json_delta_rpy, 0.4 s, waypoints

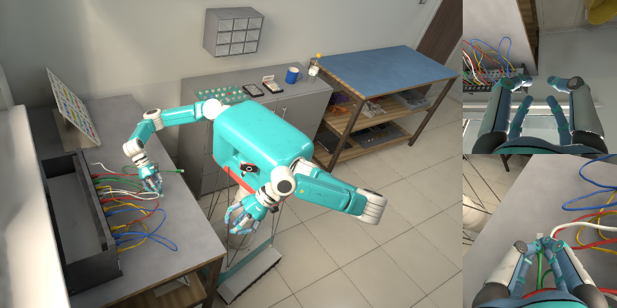R 447 -162 54, -11 71 -69, 77 -38 -51, 3, tips 0 -1 121, 6 0 124, 0 15 123, -15 0 123. L 474 293 325, 54 -21 -82, -31 85 -42, 36, tips 0 25 123, 25 0 123, 0 -25 123, -25 0 123. Base. Camera 992 663 1164, -58 -49 -66, -73 67 14

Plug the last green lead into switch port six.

{"right": {"position": {"x": 0.4, "y": 0.1, "z": 13.3}, "rotation": {"roll": -0.1, "pitch": -0.2, "yaw": 0.0}, "grip": 0.00, "thumb": {"thumb_x": 0.0, "thumb_y": 16.9, "thumb_z": -12.6}, "index": {"index_x": -31.1, "index_y": 0.0, "index_z": -24.1}, "middle": {"middle_x": 0.0, "middle_y": -27.0, "middle_z": -18.1}, "ring": {"ring_x": 28.0, "ring_y": 0.0, "ring_z": -18.2}}, "left": {"position": {"x": 0.4, "y": -0.2, "z": -0.3}, "index": {"index_x": 0.1, "index_y": 0.0, "index_z": 0.0}, "middle": {"middle_x": 0.0, "middle_y": -0.1, "middle_z": 0.0}, "ring": {"ring_x": -0.2, "ring_y": 0.0, "ring_z": 0.0}}, "base": {"forward": -0.2, "left": 0.0, "turn_left": 0.1}}
